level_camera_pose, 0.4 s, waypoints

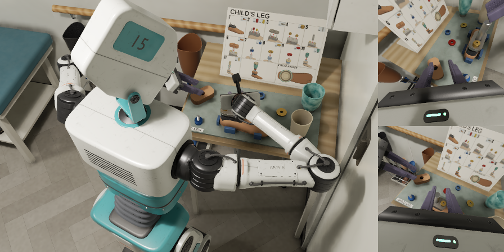R 96 1089 960, -3 64 76, 100 -1 4, 32. L -51 1165 1076, 68 70 22, 31 0 -95, 49. Base. Camera 1285, -6 80 60, 100 7 0
R524772490497564576600499504032 L487791519568570522531500405049 B500500500

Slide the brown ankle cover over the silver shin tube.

R548765495521568570596500470032 L492804529562568538552501414068
